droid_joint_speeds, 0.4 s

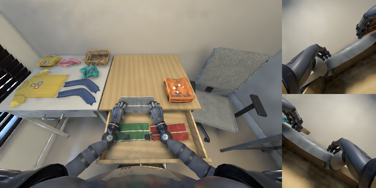R joints -7 24 -42 102 -99 -29 115, 476 -63 800, 78 25 -58, 56 13 82, 43, tips 15 16 124, 21 73 125, 4 76 125, -12 74 121, -28 75 109. L joints -10 28 -38 104 -101 -29 121, 474 109 801, 79 -23 -57, -56 11 -82, 45, tips 15 -14 124, 21 -73 125, 4 -74 125, -12 -72 122, -27 -73 110. Torso joints 703. Base. Head 0 52. Camera 126 0 1407, 61 0 -79, 0 -100 0

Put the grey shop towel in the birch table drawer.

[-0.05, 0.02, 0.02, 0.07, 0.04, 0.01, -0.06, 0.58, -0.003, -0.041, 0.007, 0.000, 0.019, 0.003, 0.000, 0.004, 0.002, 0.000, 0.005, 0.000, 0.000, 0.008, 0.000, -0.05, 0.01, 0.03, 0.07, 0.05, 0.01, -0.07, 0.58, -0.001, 0.016, 0.003, 0.000, -0.013, 0.002, 0.000, -0.009, 0.002, 0.000, -0.013, 0.000, 0.000, -0.013, 0.000, 0.001, 0.000, 0.000, 0.000, 0.00, 0.00]
